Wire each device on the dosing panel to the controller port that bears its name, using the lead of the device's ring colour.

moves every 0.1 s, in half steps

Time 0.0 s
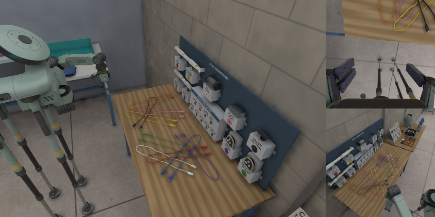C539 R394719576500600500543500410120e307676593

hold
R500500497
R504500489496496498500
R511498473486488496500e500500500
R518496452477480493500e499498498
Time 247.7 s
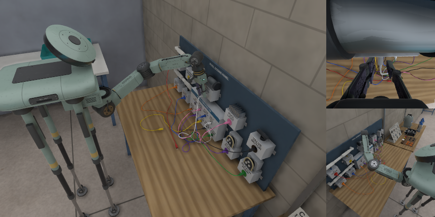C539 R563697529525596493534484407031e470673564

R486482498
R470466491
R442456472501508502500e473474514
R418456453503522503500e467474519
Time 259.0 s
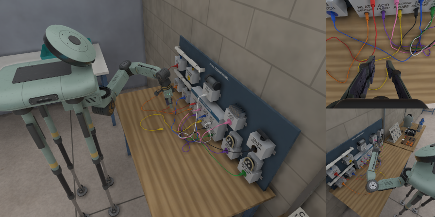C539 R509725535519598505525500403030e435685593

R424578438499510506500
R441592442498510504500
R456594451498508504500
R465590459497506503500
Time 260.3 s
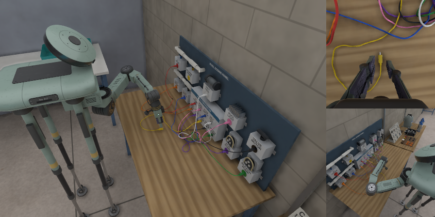C539 R494755521517598504520500402030e434696595

R492548499500494500500
R494548499
R497538500e503512500
R499526498
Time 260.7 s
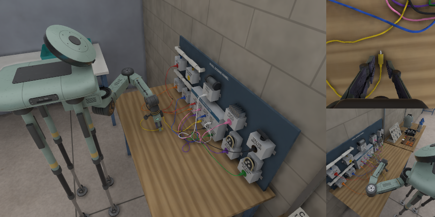C539 R492764521517598504523500403030e435701595

R500514500500500500470
R500506500
hold
hold
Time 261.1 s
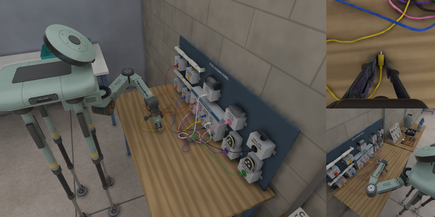C539 R492766521517598504523500403019e435701595

hold
hold
hold
hold
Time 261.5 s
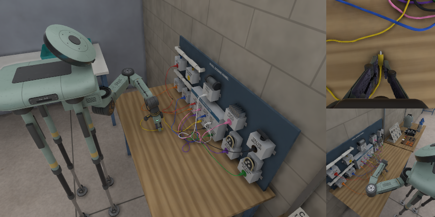C539 R492766521517598504523500403013e435701595

hold
hold
R500494500
R500480500
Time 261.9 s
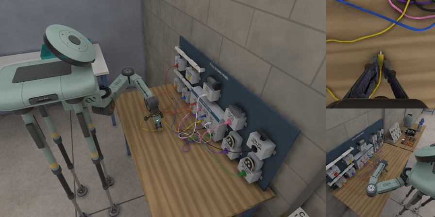C539 R492765521517598504523500403013e435701595

R501458504
R506428513500498500500
R513406528
R520402548500496500500e467456504
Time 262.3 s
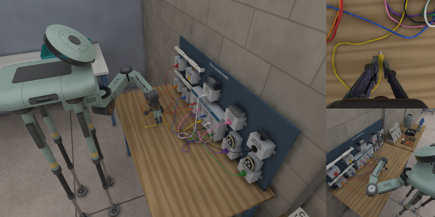C539 R493752524517598504524500403013e432696596

R529402564502494499500e461460506
R533412576502494499500e463470504
R535420582502496499500e468476502
R539424587502496499500e473476501
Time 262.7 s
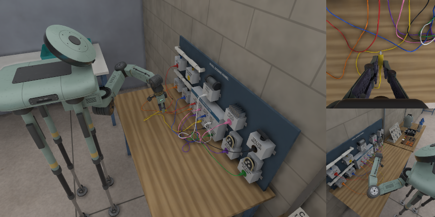C539 R499735536518598505527500404013e424689597

R541426590502494499500e483476498
R546430592502494499500e492478496
R548434592500494497500e501480494
R550436591e509478492
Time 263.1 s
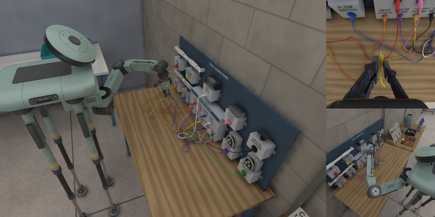C539 R509718557518598505531499405013e422685596

R553438591503496497500e520476489
R556442589503496497500e526476487
R561446589503494497500e537474483
R563458578e543478481
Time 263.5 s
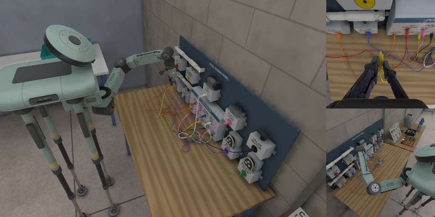C539 R520705576519598506534499406013e428680593

R561470564e548484480
R547484539e537490483
R533494522
R518500509
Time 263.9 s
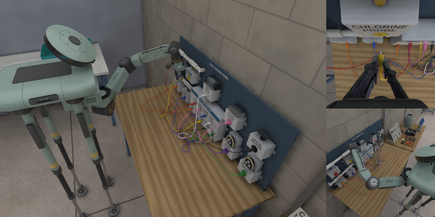C539 R530701586519598507534500406013e436677590

hold
hold
hold
R518502506
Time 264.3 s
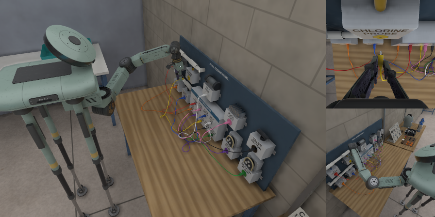C539 R531701586520598507534500406013e436677590

R536502512
R537504514
R529502510
R519500508
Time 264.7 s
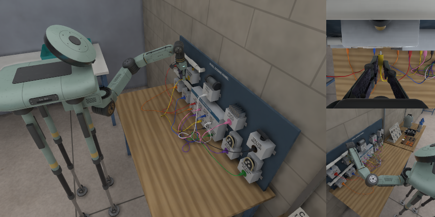C539 R537702588519598507534500406013e443678587

R516498507
R516500507
R518500506
R521500506
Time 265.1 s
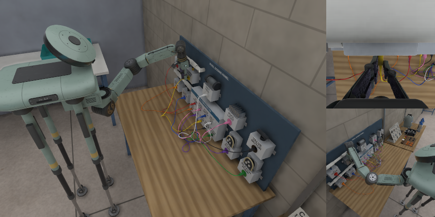C539 R540702590518598507534500406013e446678585

R522500508
R517500505
hold
R515502506
